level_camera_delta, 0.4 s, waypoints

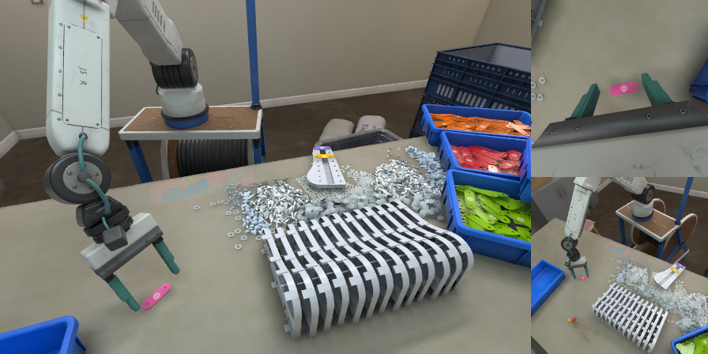R -216 438 260, 38 88 -28, -59 0 -81, 75. Camera 481, -2 60 80, 100 3 0

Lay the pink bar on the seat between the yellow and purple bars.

R496529499500501500500
